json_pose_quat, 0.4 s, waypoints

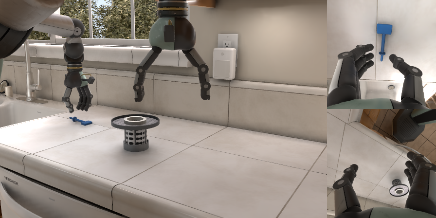R 404 -277 238, -1 0 -100, -66 75 0, 115, tips 0 -67 145, 23 66 147, 0 66 147, -23 66 146. L 637 427 61, -1 0 -100, -99 -12 1, 37, tips 0 28 145, 23 -27 146, 0 -26 147, -23 -26 146. Base. Camera -108 -718 357, 72 65 -22, 67 -74 0
{"right": {"position": [0.404, -0.277, 0.238], "rotation": [0.004, 0.351, -0.936, 0.000], "gripper": 0.115, "thumb": [0.000, -0.067, 0.145], "index": [0.023, 0.066, 0.147], "middle": [0.000, 0.066, 0.147], "ring": [-0.023, 0.066, 0.146]}, "left": {"position": [0.637, 0.427, 0.061], "rotation": [0.004, 0.750, -0.662, -0.001], "gripper": 0.037, "thumb": [0.000, 0.028, 0.145], "index": [0.023, -0.027, 0.146], "middle": [0.000, -0.026, 0.147], "ring": [-0.023, -0.026, 0.146]}, "base": [0.000, 0.000, 0.000]}

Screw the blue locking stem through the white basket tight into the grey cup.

{"right": {"thumb": [0.000, -0.068, 0.145], "index": [0.023, 0.066, 0.146]}, "left": {"position": [0.635, 0.424, 0.042], "rotation": [0.001, 0.750, -0.662, -0.005], "index": [0.023, -0.027, 0.147], "ring": [-0.023, -0.027, 0.146]}}
